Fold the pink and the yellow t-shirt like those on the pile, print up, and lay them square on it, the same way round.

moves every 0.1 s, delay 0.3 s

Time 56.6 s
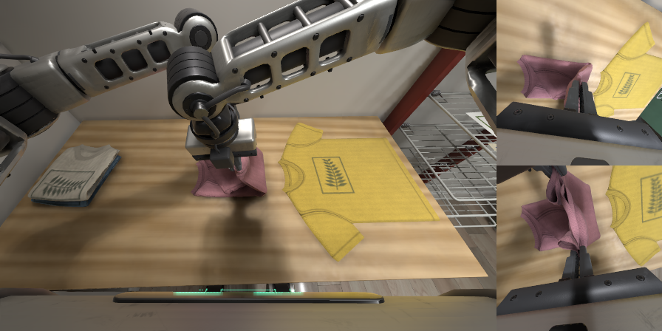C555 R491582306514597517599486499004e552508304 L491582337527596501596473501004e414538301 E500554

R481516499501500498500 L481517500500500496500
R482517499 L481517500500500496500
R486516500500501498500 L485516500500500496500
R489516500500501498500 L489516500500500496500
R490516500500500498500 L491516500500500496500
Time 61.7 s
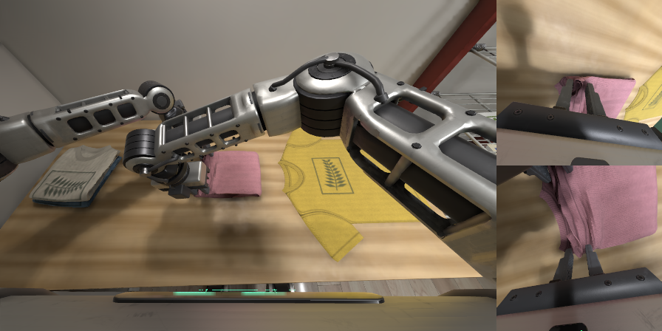C555 R466611305517597517599484498024e525535300 L466611337531595501595469501024e396550288 E500554

R488499499500499506500 L488499500500500512500
R490498499499499506500 L490498499500500511500
R497493498499499504500 L495493499500500507500
R504488496 L501488498
R507485495 L503485497
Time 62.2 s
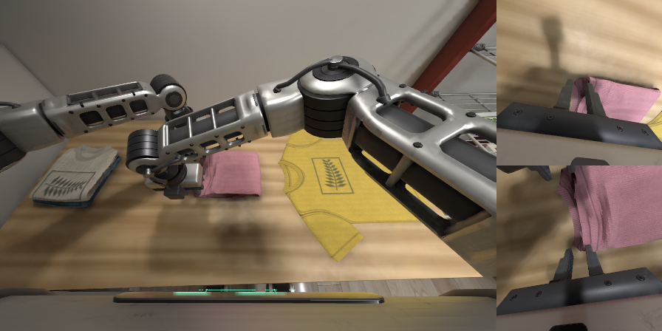C555 R459611305503598518600496500024e526536301 L459611337506600500600494501024e400547292 E500554

R508484495 L503484497
R508484495 L503484497
R508485495 L504484497
R507485495 L504484497
R507486495 L503486497
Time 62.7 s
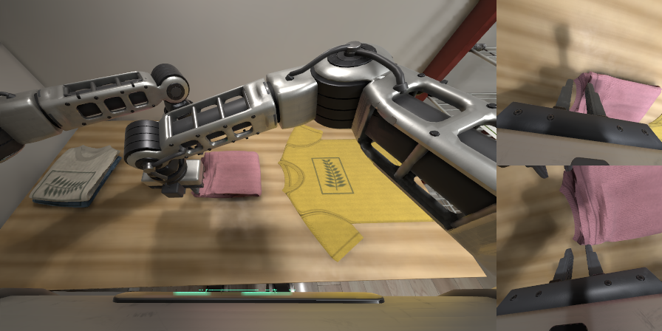C555 R461605303500599517600500501024e530533303 L459605335500600500600500501024e401544293 E500554

R504491497 L502492499
L500497500
hold
hold
hold
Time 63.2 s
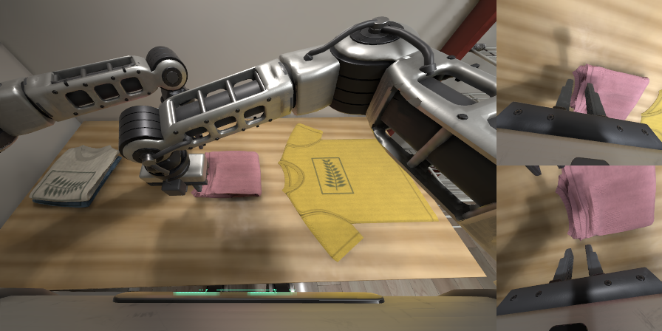C555 R464597300500599517600500501024e534528304 L460597334500600500600500501024e401541294 E500554

hold
R521496500499500500500 L507500498500500501518
R541493501498500500500 L514499495
R550491502497500500500 L517498494500500502500
R549492500497500500500 L516499495500500502500
R548492500497500500500 L515499495500500502500
R548491501497500499500 L515499495
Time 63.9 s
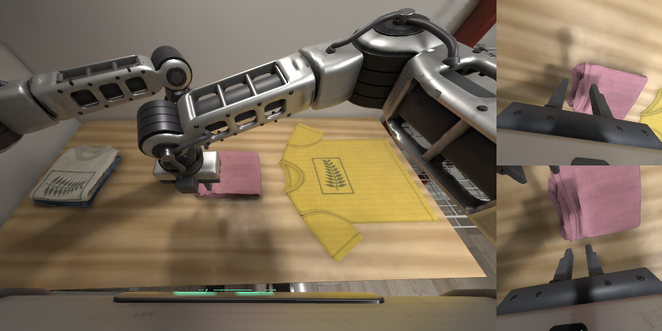C555 R473596301500599516600500501024e543527305 L463597333499600500600501501042e403541295 E500554

R548491501497500499500 L516498494500500502500
R548492502497500499500 L516499494e513496508
R547494507497500500500 L519501495500500502500
R545496511497500500500 L521502495499500503500
R545497513498500499500 L522503495499500503500
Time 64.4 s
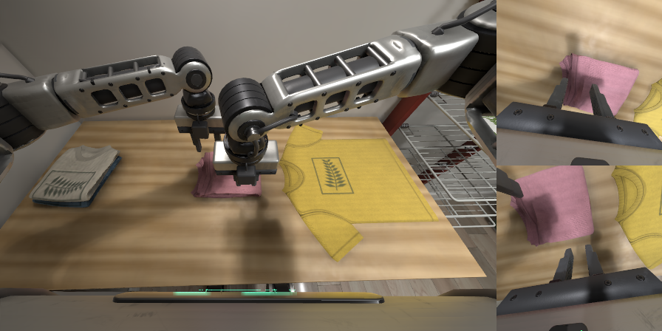C555 R497591301500599511600500501024e570523304 L471596330496600500600504501042e409541299 E500554

R545497513498500499500 L523503495500500502500
R545497513497500499500 L523504495500500502500
R545497514 L523504495500500503500
R545497514498501500500e531498471 L523503495500500503500
R544496513498500500500e527499472 L523503494500500503500
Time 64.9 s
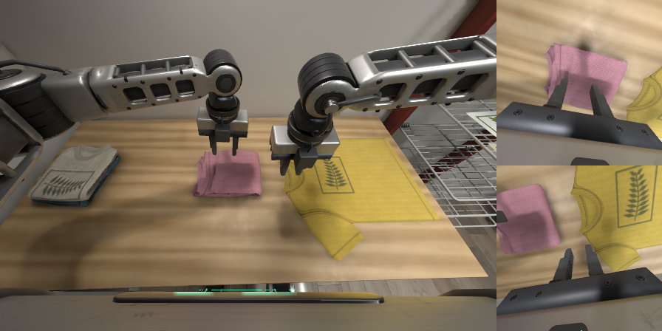C555 R523588305500600506600500502024e596522292 L482596327491600500600509501042e420540303 E500554

R544496513498500500500e523500473 L522503494
R545497513498500499500 L521504495500500502500
R544498515 L515507497500500502500
R542499515499500500500 L510509499
R541500515 L506511499500500501500
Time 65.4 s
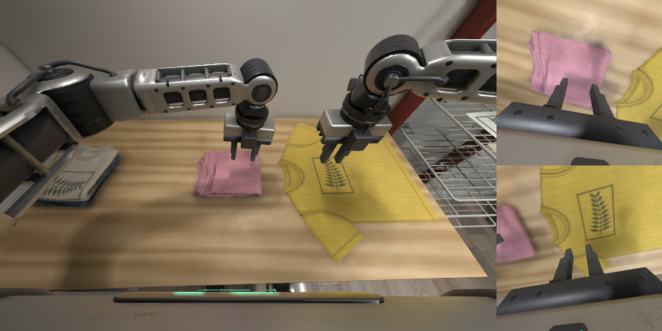C555 R547586312499600502600501501024e612522277 L495598324486599500599514501042e434541306 E500554

R542501515 L506511499
R542501515 L506510499500500501500
R542500515 L506510499
R542499515 L506510499500500501500
R539500514 L506510499
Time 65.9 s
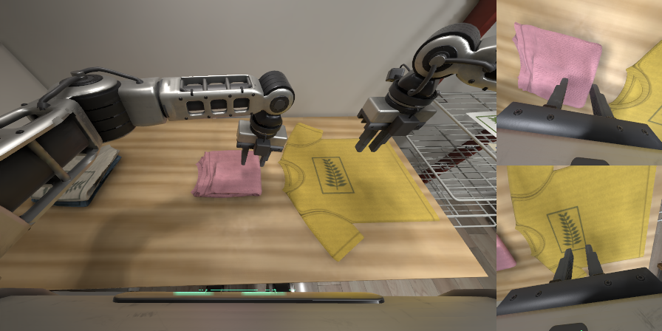C555 R574585321499600500600501501024e620524265 L502603323483599499599517501042e441544306 E500554

R524500509 L504506500501500501500
R508500503 L501502500
L500500500500500500500
hold
hold
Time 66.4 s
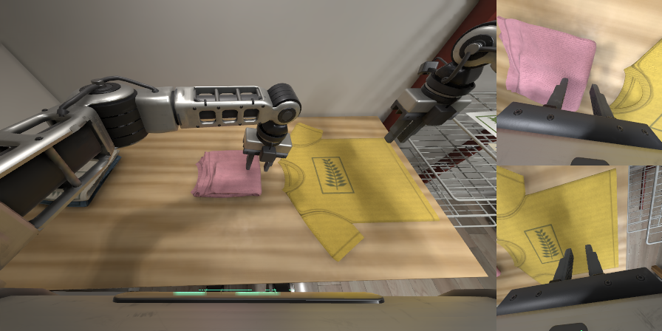C555 R594585328499600500600501501024e621525261 L505608322481598500598519501042e445546305 E500554

hold
L500505499
L500510499
L500512499
L500511499
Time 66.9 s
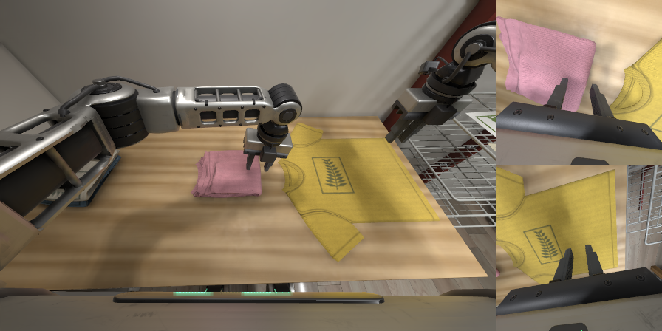C555 R594585328500600500600500501024e622525261 L505608322481598500598519501042e446546305 E500554

L500511499
L500510500
hold
hold
L499501500
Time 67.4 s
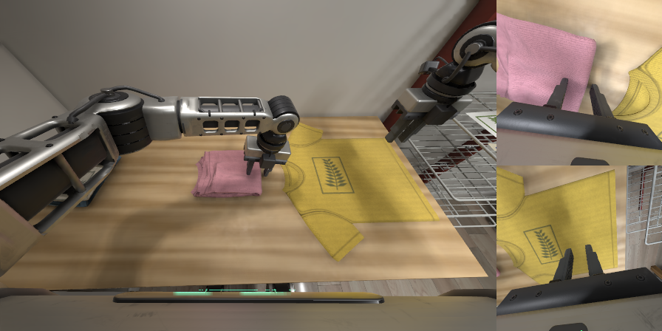C555 R594585328500600500600500501024e622525261 L505615322481598500598519501042e446549304 E500554

hold
L499501500500500500497
L498501500500500502500
L496501500500500504497
L495501500500500506500
L494501500500500506497
L493502500500500506500
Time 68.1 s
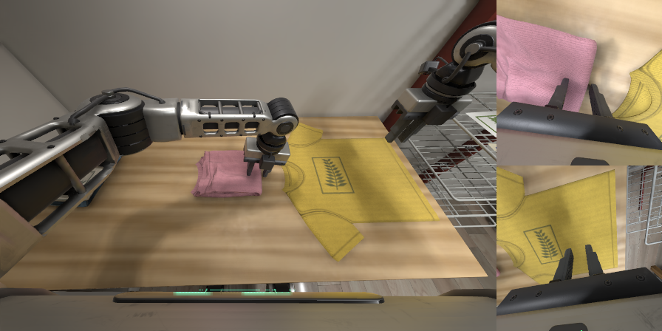C555 R594585328500600500600500501024e622525262 L505615322481598500598519501040e447550304 E500554

L493502500500500506497
L493503500500500505500
L495503500499500503497
hold
L497503501500500502497
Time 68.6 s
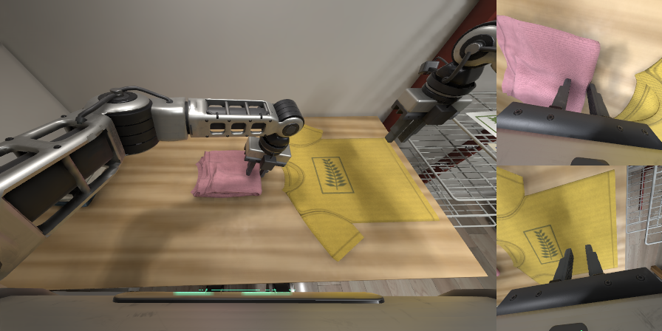C555 R594585328500600500600500501024e621525262 L503615322472596500596528501032e450549304 E500554

hold
L497502500500500501497
hold
L498502500500500501497
hold
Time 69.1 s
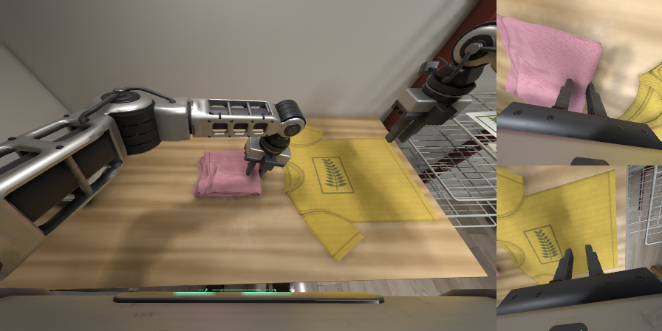C554 R594585328500600500600500501024e622525262 L502615322470595500595530501027e451549304 E500554

L500502500500500500497
hold
L500501500500500500497
hold
L500501500500500500497
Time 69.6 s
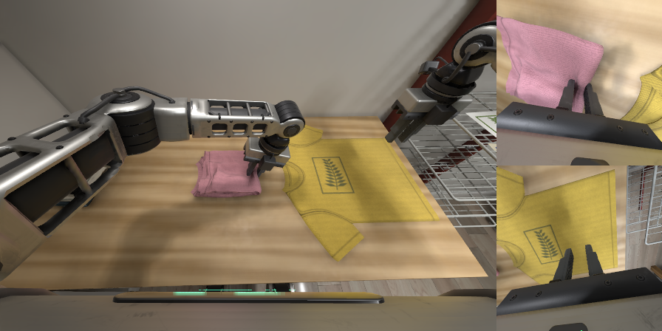C555 R594585328500600500600500501024e622525262 L502615322469595500595531501019e450549304 E500554

hold
L500501500500500500497
hold
L501501500500500500497
hold
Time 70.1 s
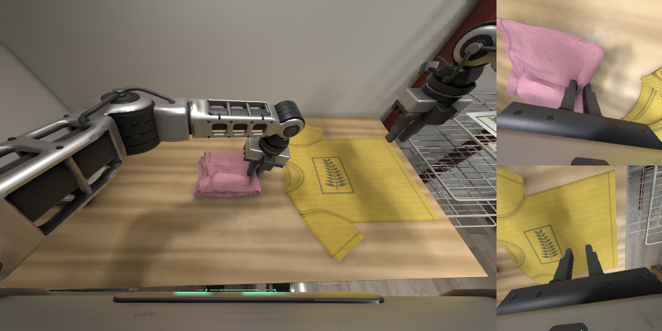C555 R594585328500600500600500501024e622525262 L502615322469595500595531501014e450549304 E500554

hold
hold
hold
L501501500500500499500
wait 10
L500501500500500499496
L499501500500500499504
L498501499500500500504
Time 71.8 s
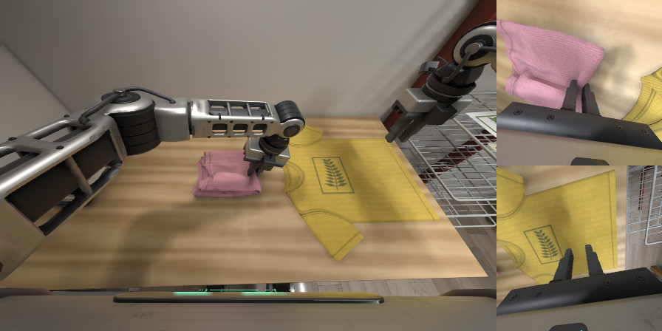C555 R594585328500600500600500501024e622525262 L502615322469595500595531501011e451549304 E500554

L498501500
L498501500500500500504
L498501500
hold
hold
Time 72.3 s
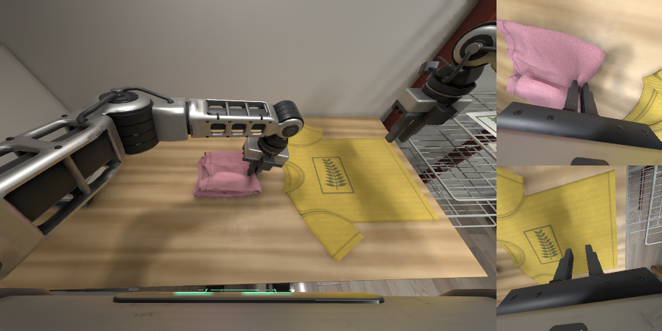C555 R594585328500600500600500501024e622525262 L501615322469595500595531502006e450549304 E500554

hold
L499500500
L500496500500500501500
L500491500
L501489500500500502500
L501488500500500502500
L499485500
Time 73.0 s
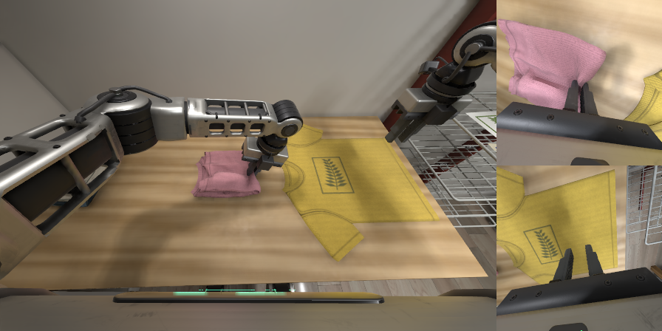C555 R594585328500600500600500501024e622525262 L500615322469595500595531501006e449549304 E500554

L497483500e495489503
L495483500499500501500e496487503
L495483500e495484503
L496483500e494481503
L496484500500500500500e495483503
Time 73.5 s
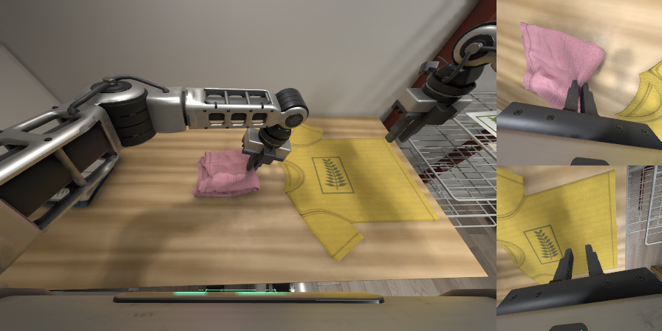C555 R594585328500600500600500501024e622525261 L500607322467594500594533501006e449545305 E500554

Re500497499 L494484500500500498500
L492484500500500497500e486486502
L491484500500500497500e485483501
Re500500500 L492485499500500497500e487484501
L493485499500500497500e485489500
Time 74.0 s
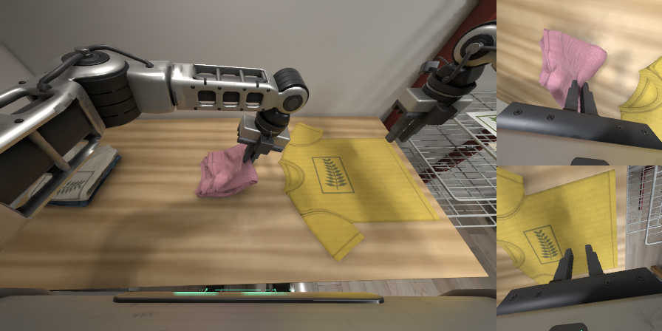C555 R594585328500600500600500501024e621524261 L497598322467594500594533501006e446536307 E500554

L491485500500500497500
L491483500500500497500
L491484500500500497500
L490485500499500496500
L488486500499500495500
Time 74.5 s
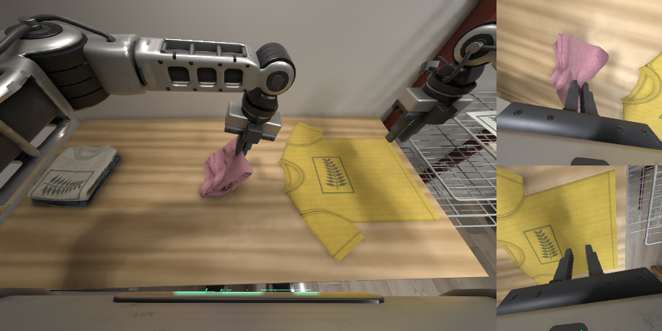C555 R594585328500600500600500501024e621524261 L493589322473596500596527501006e437529307 E500554

L487486500500500495500
L487486500500500496500
L488486500500500496500
L488486499500500496500
L487486499500499496500
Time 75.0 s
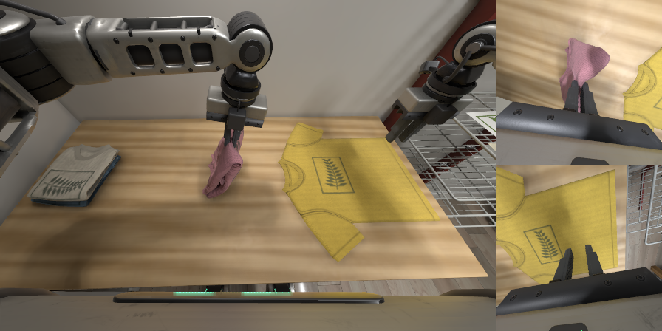C555 R594585328500600500600500501024e622524261 L487581322481598500598519501006e427526306 E500554

L487486500500499496500
L485487500500499496500
L484487501500498496500
L483487500500497496500
L483487500500497497500e481493490
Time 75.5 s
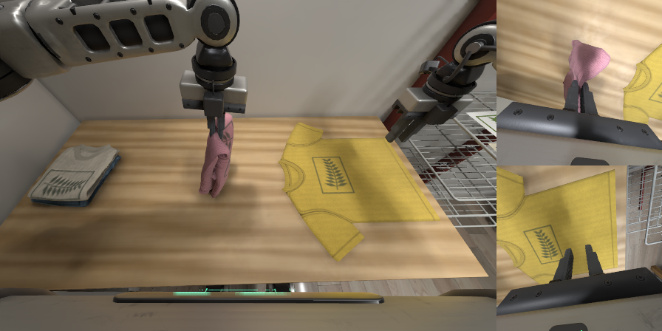C555 R594585328500600500600500501024e622524261 L480573322489599500599511502006e417523303 E500554

L483488501500497497500
L483488501500497497500
L483488500500498497500
L483487500500497497500
L483490502501494498500
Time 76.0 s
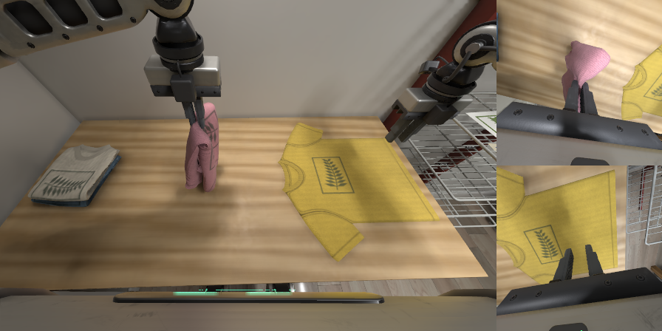C555 R594585328500600500600500501024e621524262 L470566322496600500600504507006e406521298 E500554

L483494503501492499500
L482495503501491500500
L482495502502491500500
L482495502502491500500
L482495503501491500500
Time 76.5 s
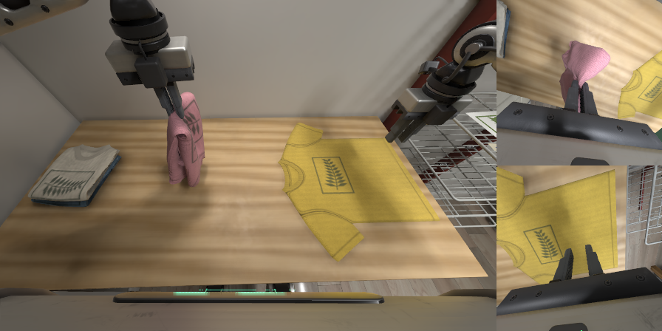C555 R594585328500600500600500501024e622524262 L461560323500600501599500516006e397520292 E500554

L482495503501491500504
L482495502501491500500
L482495502502491500500
L483495503502491500500
L490497502
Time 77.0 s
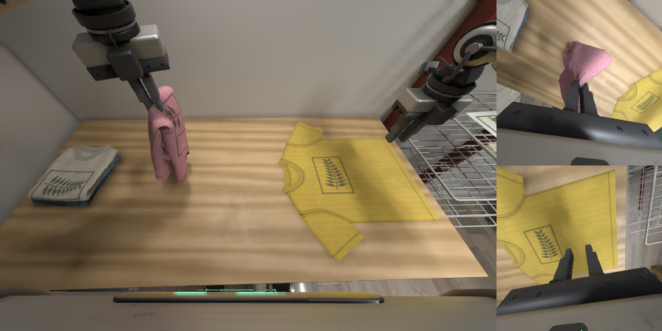C555 R594585328500600500600500501024e621524261 L451558324500600503595499533005e391520286 E500554

L497499501500498500500
L500500500
hold
hold
hold
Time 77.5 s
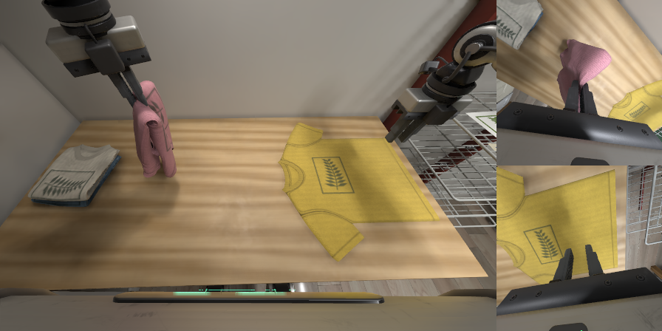C555 R594585328500600500600500501024e622524262 L444556325500600505590498543005e387520283 E500554

hold
hold
hold
hold
hold
